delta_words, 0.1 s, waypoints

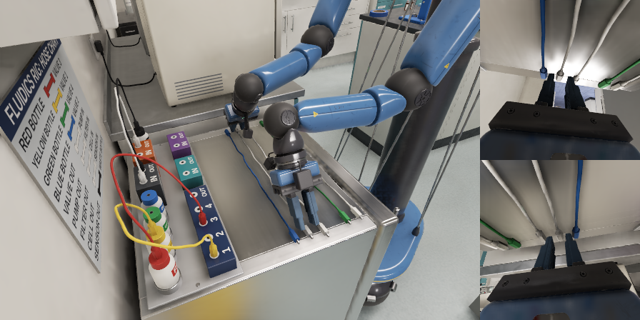R -43 488 809, -20 82 54, -94 0 -35, 23. L 111 488 399, 20 82 -54, 94 0 35, 23. Base. Camera 517, -4 62 79, 100 7 0

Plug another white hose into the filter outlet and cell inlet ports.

R down 12 tipaway 0 L down 12 tipaway 0 B500500500
